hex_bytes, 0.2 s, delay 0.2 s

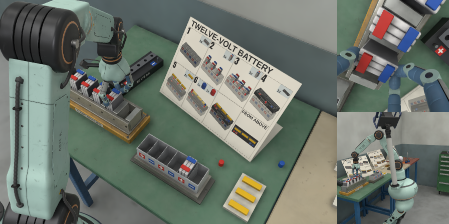R -159 810 683, 0 100 0, 56 0 83, 35, tips 0 -59 146, 5 7 144, -6 7 144. Base. Camera 938, 0 80 59, 100 -1 0

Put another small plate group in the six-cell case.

7677DE629800800800DBE8008008008107F08097F37EF808800800800
